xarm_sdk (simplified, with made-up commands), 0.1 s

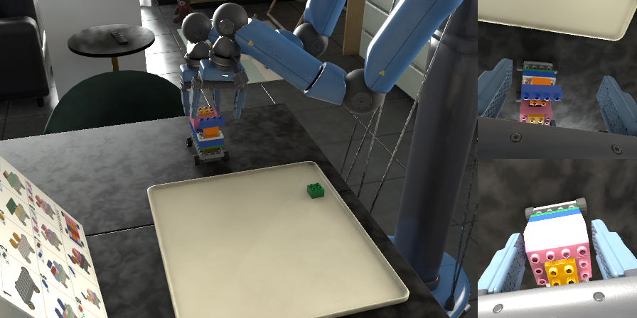R 508 -186 863, -1 0 -100, -100 -1 1, 72. L 511 2 946, 16 -8 -98, 99 1 16, 94. Base. Camera 747 1131 1542, -21 -82 -53, -97 26 -1
right.set_servo_cartesian([508.4, -186.3, 862.5, 179.4, -0.1, -89.2])
right.set_gripper_position(653)
left.set_servo_cartesian([511.2, 1.9, 945.5, 170.7, 4.7, 90.1])
left.set_gripper_position(850)
base.move(0.0, 0.0, 0.0)

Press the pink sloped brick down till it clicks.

right.set_servo_cartesian([508.6, -186.5, 862.6, 179.4, -0.1, -89.2])
left.set_servo_cartesian([511.3, 1.9, 945.4, 170.7, 4.7, 90.1])
base.move(0.1, 0.0, 0.0)
